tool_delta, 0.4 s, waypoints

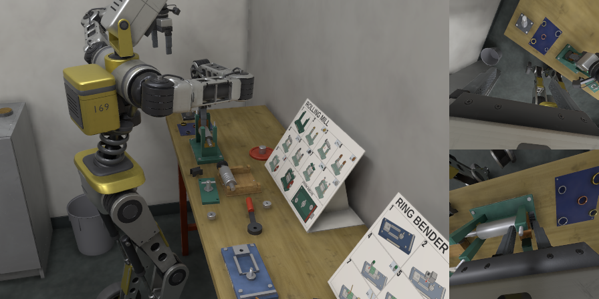R -80 705 1593, 0 100 0, -23 0 97, 36. L -247 472 1778, 0 100 0, 55 0 -83, 110. Base. Camera 815, 0 46 89, 100 -1 0

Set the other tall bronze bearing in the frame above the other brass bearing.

R499499459 L500500500 B500500500
